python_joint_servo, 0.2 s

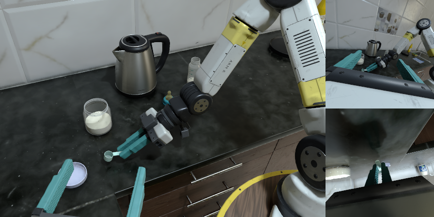R joints 50 37 36 133 116 26 -5, 590 -124 40, 62 57 -55, -68 74 0, 12. L joints 41 12 12 123 67 88 43, 485 123 313, 24 -96 -12, -97 -24 2, 110. Camera 309 355 712, 24 -70 -67, -93 -35 3
right.servo_j([0.869, 0.652, 0.627, 2.325, 2.033, 0.450, -0.079])
right.gripper.move(0.012)
left.servo_j([0.715, 0.203, 0.212, 2.139, 1.169, 1.535, 0.755])
left.gripper.move(0.110)

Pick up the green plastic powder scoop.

right.servo_j([0.971, 0.553, 0.792, 2.290, 1.734, 0.315, 0.282])
right.gripper.move(0.000)
